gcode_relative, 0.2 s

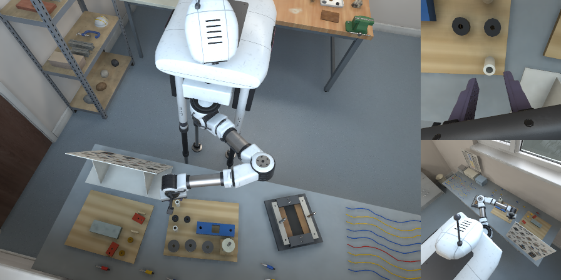R 592 -57 114, -1 0 -100, 39 -92 0, 38. Base. Camera 888 141 1284, -48 -8 -87, -22 98 3

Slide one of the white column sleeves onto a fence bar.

G91 G1 X-0.4 Y0.9 Z-12.1
